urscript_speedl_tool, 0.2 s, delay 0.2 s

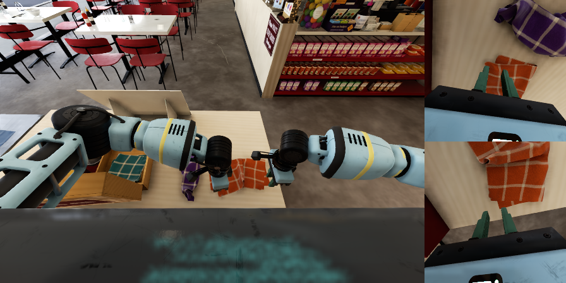R 221 546 251, 0 100 0, 1 0 100, 28. L 17 549 235, 0 100 1, -17 -1 99, 28. Base. Head 0 52. Camera 622, 0 78 62, 100 0 0

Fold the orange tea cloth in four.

speedl(in_tool([0.017, -0.003, 0.037, -0.06, 0.04, 0.09]), a=5) # right
rq_move(191) # right
speedl(in_tool([-0.017, -0.016, 0.032, -0.04, -0.01, -0.22]), a=5) # left
rq_move(191) # left
set_base([0.000, 0.000, 0.00])
set_head([0.00, 0.00])
